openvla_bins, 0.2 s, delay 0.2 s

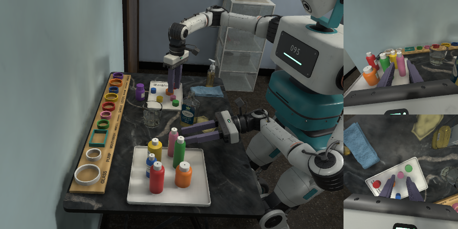R 9 -121 1312, -7 82 56, -56 43 -71, 41. L 50 72 998, -98 21 1, -11 -57 81, 43. Base. Camera 710, 7 -82 -56

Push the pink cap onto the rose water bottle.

127 136 134 128 128 128 80 118 130 128 128 128 128 87 128 128 128
